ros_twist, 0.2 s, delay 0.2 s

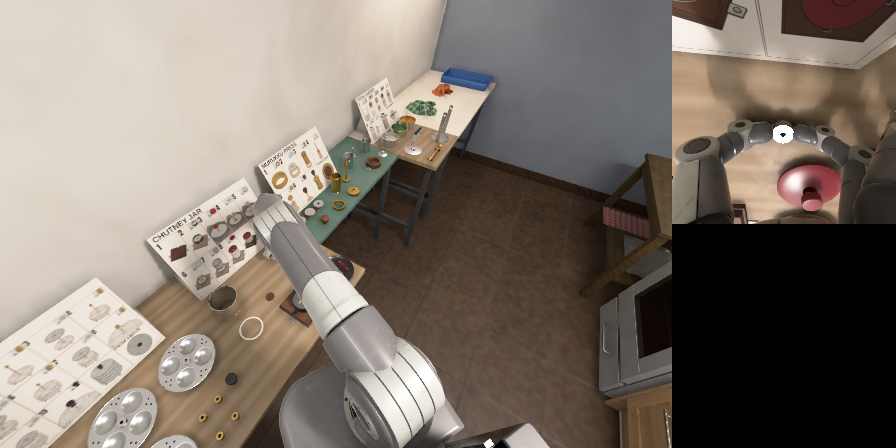R 770 22 5, 0 0 -100, 50 -87 0, 20, tips 0 -24 158, 30 125 156, 0 20 160, -30 122 159. Base. Camera 11 122 976, 61 -30 -74, -44 -90 0

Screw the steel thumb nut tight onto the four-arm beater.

twist: {linear: {x: -0.007, y: -0.002, z: 0.068}, angular: {x: 0.00, y: 0.00, z: 0.00}}
gripper: {position: 0.003}
thumb: {thumb_x: 0.000, thumb_y: 0.008, thumb_z: -0.003}
index: {index_x: 0.000, index_y: -0.014, index_z: 0.014}
middle: {middle_x: 0.000, middle_y: -0.015, middle_z: -0.011}
ring: {ring_x: 0.000, ring_y: -0.035, ring_z: 0.029}
cmd_vel: {linear: {x: 0.000, y: 0.000}, angular: {z: 0.00}}
